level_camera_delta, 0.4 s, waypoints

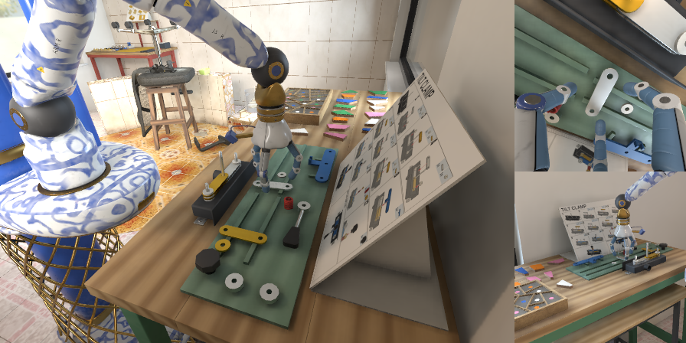R 18 352 552, 0 100 -1, 37 1 93, 77, tips 0 -47 147, 40 23 147, -40 24 147. Base. Camera 1246, -3 52 85, 100 6 0

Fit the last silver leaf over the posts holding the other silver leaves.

R505521499500489499501t500500500i500500500m499500500 B500500500
